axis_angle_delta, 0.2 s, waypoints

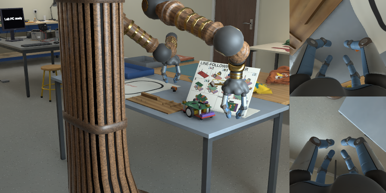R 390 -469 900, 0 0 -100, 99 -17 0, 38, tips 0 -29 179, 29 0 179, 0 29 179, -29 0 179. L 688 290 895, -2 0 -100, -8 100 0, 62, tips 0 41 179, 41 0 179, 0 -41 179, -41 0 179. Base. Camera -1030 -1513 1467, 61 74 -27, 77 -64 -1

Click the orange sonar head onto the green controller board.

right position: 0.0 0.0 0.0; rotation: -0.43 0.25 -0.87 0.3; gripper: 3.8; thumb: 0.0 0.0 -0.1; index: 0.0 0.0 0.0; middle: 0.0 0.0 0.0; ring: 0.0 0.0 0.0
left position: 7.3 5.1 -2.0; rotation: 0.03 -0.13 -0.99 6.5; gripper: 6.2; thumb: 0.0 0.0 0.0; index: 0.0 0.0 0.0; middle: 0.0 0.0 0.0; ring: 0.0 0.0 0.0
base: 0.0 0.0 0.0
